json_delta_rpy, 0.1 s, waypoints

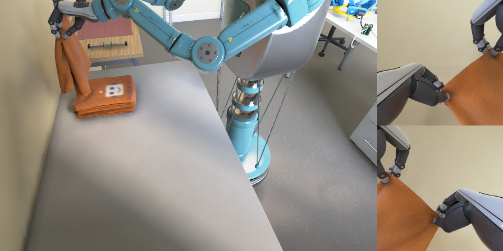R 732 -91 330, 62 16 -77, 76 11 64, 1, tips 14 43 122, 21 58 125, 4 59 126. L 724 66 331, 63 -9 -77, -77 3 -64, 2, tips 18 -37 125, 21 -55 127, 4 -53 126. Base. Camera 525 844 652, -18 -68 -72, -97 25 0

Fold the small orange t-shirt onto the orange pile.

{"right": {"position": {"x": 21.4, "y": 0.8, "z": -3.3}, "rotation": {"roll": 0.0, "pitch": 1.9, "yaw": 1.2}, "grip": 0.00, "thumb": {"thumb_x": 4.1, "thumb_y": 21.7, "thumb_z": -10.1}, "index": {"index_x": -1.3, "index_y": -16.4, "index_z": -6.7}, "middle": {"middle_x": 0.6, "middle_y": -10.0, "middle_z": -4.9}}, "left": {"position": {"x": 19.6, "y": -0.9, "z": 0.8}, "rotation": {"roll": -0.2, "pitch": 1.8, "yaw": 1.4}, "grip": 0.00, "thumb": {"thumb_x": 0.8, "thumb_y": -31.6, "thumb_z": -14.5}, "index": {"index_x": -1.6, "index_y": 23.3, "index_z": -10.8}, "middle": {"middle_x": 0.8, "middle_y": 10.5, "middle_z": -5.7}}, "base": {"forward": -0.4, "left": -0.4, "turn_left": -0.1}}
